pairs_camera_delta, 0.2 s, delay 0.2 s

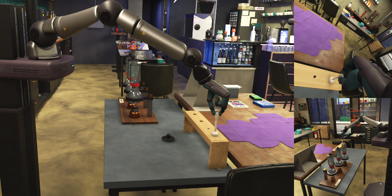R 275 56 1114, -4 96 26, 98 8 -15, 1, tips 15 35 124, 16 59 125, 7 44 65, -10 41 58, -21 41 52. Base. Camera 544, 3 -97 -26

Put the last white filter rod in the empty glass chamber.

position x=+2 y=-35 z=-10 grip=-1 thumb thumb_x=+2 thumb_y=+12 thumb_z=-4 index index_x=+1 index_y=-11 index_z=-4 middle middle_x=+0 middle_y=+1 middle_z=-1 ring ring_x=-1 ring_y=+2 ring_z=-2 little little_x=+0 little_y=+2 little_z=-2 | base forward=+0 left=+0 turn_left=+0.0
